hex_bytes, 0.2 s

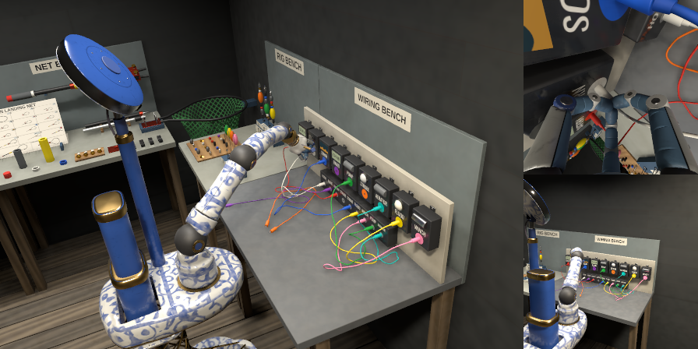R 114 944 1856, 40 73 55, -84 53 -9, 0, tips 0 -5 130, 8 6 135, -7 6 134. Base. Camera 1930, -5 49 87, 99 10 0

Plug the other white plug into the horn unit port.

7FE7DE813800800800F46800800800800800800800800800800800800
